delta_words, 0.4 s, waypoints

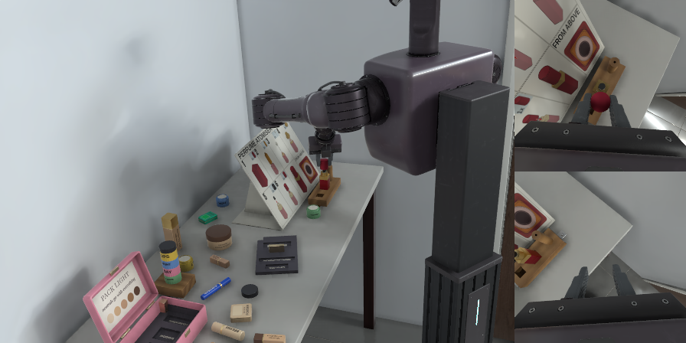R 381 814 1898, -18 90 41, 92 0 40, 41. L 169 826 1839, -1 89 45, 100 1 1, 29. Base. Camera 971, -4 42 91, 100 9 0

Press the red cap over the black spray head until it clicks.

R right 46 up 2 away 5 cw 5 L right 3 down 4 away 4 tipaway 0 close 28 B500500500
